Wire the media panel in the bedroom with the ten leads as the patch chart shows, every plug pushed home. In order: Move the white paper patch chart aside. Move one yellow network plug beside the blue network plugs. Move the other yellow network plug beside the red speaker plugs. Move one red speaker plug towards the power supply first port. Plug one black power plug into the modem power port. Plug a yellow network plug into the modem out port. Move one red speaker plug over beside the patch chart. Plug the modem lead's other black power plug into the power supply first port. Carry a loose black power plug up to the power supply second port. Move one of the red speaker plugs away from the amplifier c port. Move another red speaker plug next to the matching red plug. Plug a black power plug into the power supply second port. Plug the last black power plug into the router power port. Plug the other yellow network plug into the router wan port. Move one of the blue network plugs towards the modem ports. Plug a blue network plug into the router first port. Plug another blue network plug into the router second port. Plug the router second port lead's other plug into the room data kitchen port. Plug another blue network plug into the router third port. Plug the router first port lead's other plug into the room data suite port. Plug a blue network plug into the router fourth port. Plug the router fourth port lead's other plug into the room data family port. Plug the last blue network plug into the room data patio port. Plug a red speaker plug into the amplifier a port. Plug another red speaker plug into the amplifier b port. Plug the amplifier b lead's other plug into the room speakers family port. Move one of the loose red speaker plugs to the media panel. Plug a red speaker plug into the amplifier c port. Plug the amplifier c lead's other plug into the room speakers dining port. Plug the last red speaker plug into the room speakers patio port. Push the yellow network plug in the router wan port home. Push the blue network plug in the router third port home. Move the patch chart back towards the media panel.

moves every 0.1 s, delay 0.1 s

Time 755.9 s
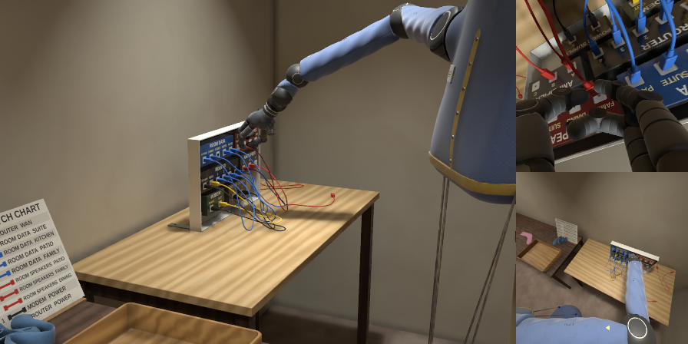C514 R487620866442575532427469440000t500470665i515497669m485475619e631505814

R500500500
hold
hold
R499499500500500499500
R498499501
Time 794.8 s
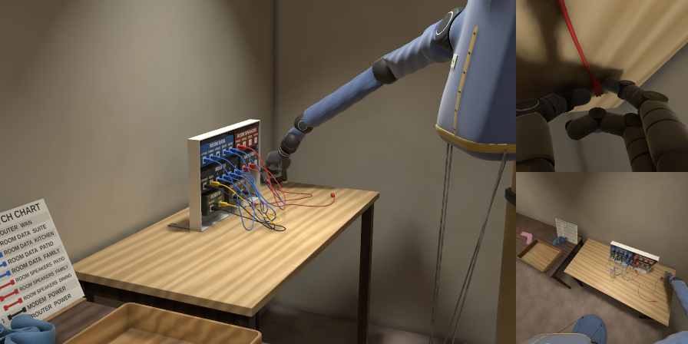C514 R511683978457577547411456490000t500474662i515512678m485475619e635553910

Rt500499506
Rt500498506
Rt500498505
hold
Rt500498501i500489494
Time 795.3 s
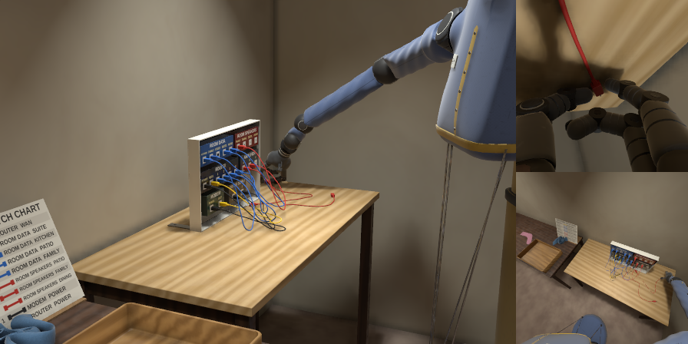C514 R512683978457577547411456490000t500475668i515513678m485475619e635553910

R500501500t500498499i500479489
Rt500498497i500481489
Rt500499496i500481487
Rt500501495i500478485
Rt500505495i500478484
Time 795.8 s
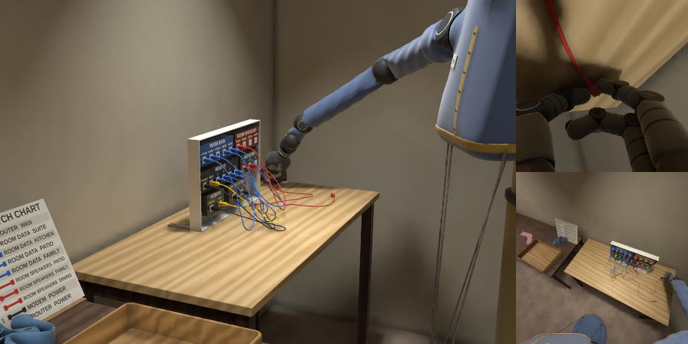C514 R511683978457577547411457490000t500471665i515499670m485475619e635553910

Rt500511496i500479484
Rt500515497i500479484
R501500499500500500500i500479484
hold
hold
